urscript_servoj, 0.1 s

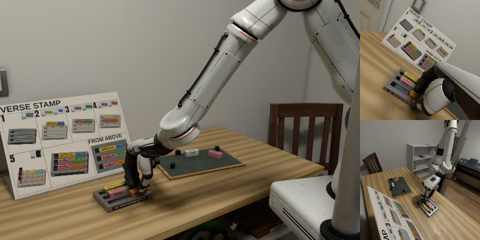R joints -64 29 120 -112 34 129, 409 500 51, 15 9 -99, 92 36 17, 19, tips 22 48 175, 34 88 177, 9 89 177, -14 61 80, -31 60 72. Torso joints 555. Camera -533 620 548, 92 -24 -29, -25 -97 2
servoj([-1.1233, 0.5061, 2.0861, -1.9477, 0.5995, 2.2524])
rq_move(219)
set_thumb([0.022, 0.048, 0.175])
set_index([0.034, 0.088, 0.177])
set_middle([0.009, 0.089, 0.177])
set_ring([-0.014, 0.061, 0.080])
set_little([-0.031, 0.060, 0.072])
set_torso([0.555])

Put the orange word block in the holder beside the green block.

servoj([-1.0784, 0.4711, 2.1112, -2.0462, 0.5160, 2.3731])
rq_move(218)
set_thumb([0.022, 0.047, 0.175])
set_index([0.034, 0.088, 0.178])
set_middle([0.009, 0.088, 0.177])
set_ring([-0.014, 0.060, 0.082])
set_little([-0.031, 0.059, 0.074])
